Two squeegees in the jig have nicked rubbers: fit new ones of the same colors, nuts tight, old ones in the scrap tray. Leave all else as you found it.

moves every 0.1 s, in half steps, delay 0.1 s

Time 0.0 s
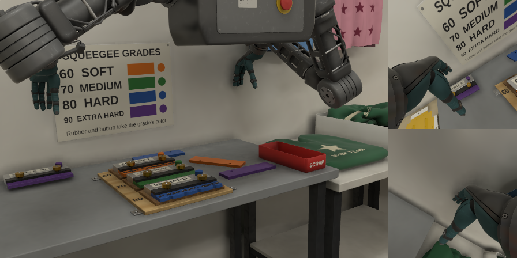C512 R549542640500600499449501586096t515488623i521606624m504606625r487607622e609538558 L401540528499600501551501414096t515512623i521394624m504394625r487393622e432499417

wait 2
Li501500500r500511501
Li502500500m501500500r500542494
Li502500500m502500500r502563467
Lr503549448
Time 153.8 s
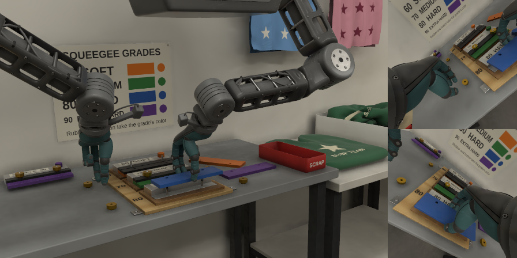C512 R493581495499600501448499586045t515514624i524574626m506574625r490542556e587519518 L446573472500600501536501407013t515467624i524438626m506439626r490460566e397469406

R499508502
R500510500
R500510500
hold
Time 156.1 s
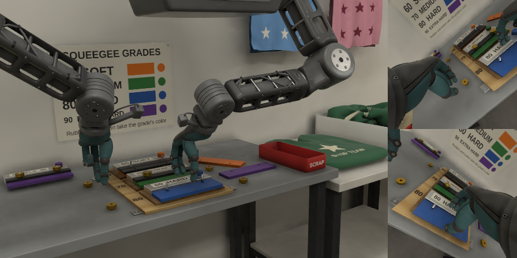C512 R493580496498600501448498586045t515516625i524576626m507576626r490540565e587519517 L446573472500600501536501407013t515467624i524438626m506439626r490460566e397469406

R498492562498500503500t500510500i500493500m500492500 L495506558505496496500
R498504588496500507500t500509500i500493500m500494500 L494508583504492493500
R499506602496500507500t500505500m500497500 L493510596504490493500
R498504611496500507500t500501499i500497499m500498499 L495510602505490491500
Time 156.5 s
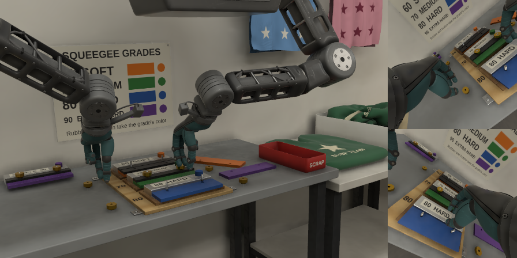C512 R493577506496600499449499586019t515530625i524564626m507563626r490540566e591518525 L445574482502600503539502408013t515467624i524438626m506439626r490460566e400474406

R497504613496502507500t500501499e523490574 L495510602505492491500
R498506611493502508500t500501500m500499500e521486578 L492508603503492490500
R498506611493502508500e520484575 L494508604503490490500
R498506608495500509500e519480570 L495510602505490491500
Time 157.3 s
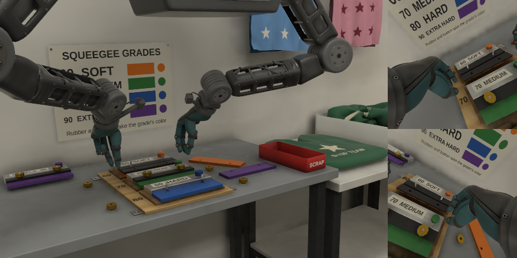C512 R492579549486599492449500586014t515532624i524561625m506561625r490540566e599512552 L443578522513599509550502414013t515467624i524438626m506439626r490460566e412502417

L499506509501498498500
hold
R500500500 L501502498
hold
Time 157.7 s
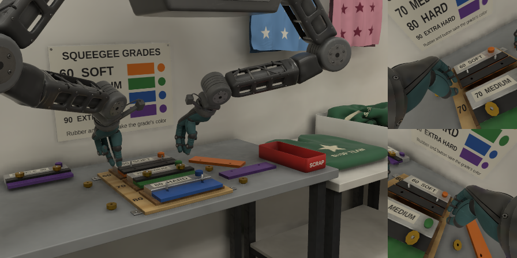C512 R492581552486599491449500586014t515532624i524561625m506561625r490540566e599512554 L443579526514598510551502414013t515467624i524438626m506439626r490460566e413505419

hold
hold
R500506500 L500506500
R500514500 L498514499
R500530500 L498530499
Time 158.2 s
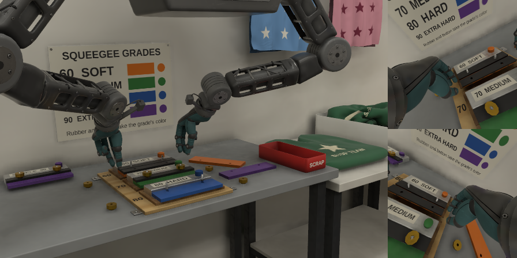C512 R492581553486599492449500586014t515532624i524561625m506561625r490540566e599512554 L443580526514598510551502414013t515467624i524438626m506439626r490460566e414505419

R500540500 L500538500498498499500
R498534499499500502500 L500536500
R498522499 L502522501
R495510497 L505510503e503506507
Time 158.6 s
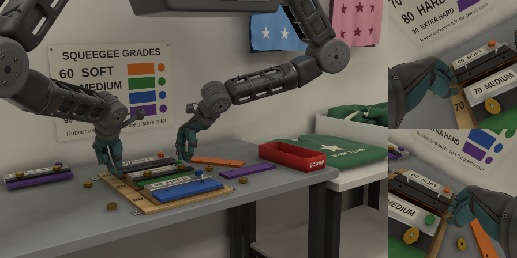C512 R492587552486599491449500586014t515532624i524561625m506561625r490540566e597513553 L443586525515598510552501415013t515467624i524438626m506439626r490460566e416507420

R491504495 L510504506e502508508
R491500495 L509500505
hold
R497496498i500501501 L504496500
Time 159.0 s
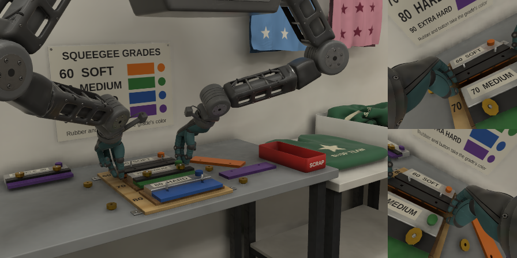C512 R491589552485599491449500586013t515532624i524560625m506561625r490540566e596514552 L444588526514598510552501415013t515467624i524439626m506439626r490460566e416508421

R497490498 L504490500
R497476498 L503476499
R498464496i501502500 L502464501
R498462496 L503464499
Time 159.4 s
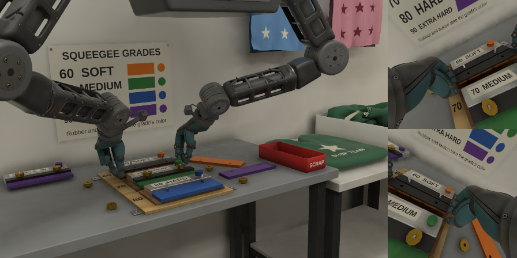C512 R490587552485599492449500586013t515532625i523560626m506561625r490540566e597514552 L444586526514599510552501415013t515467624i523439626m506439626r490460566e416508421

R501470494 L507470497
R511480478 L516480482
R520490459e514490492 L525490462i500499500
R536498433498498499500 L541496436
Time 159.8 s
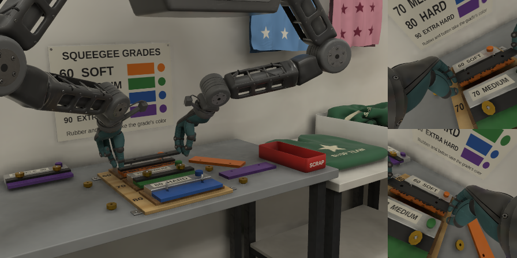C512 R491581551485599492450500586014t515532625i523561625m506561625r490540566e598513552 L445580525514599510552501415013t515467624i523439626m506439626r490460566e415506419

R546500416 L553498420i501499500e514466453
R554500402i501501501 L558500407e515460448
R555498400 L561500403i501499500e516458451
R555498400 L561498406e519458453
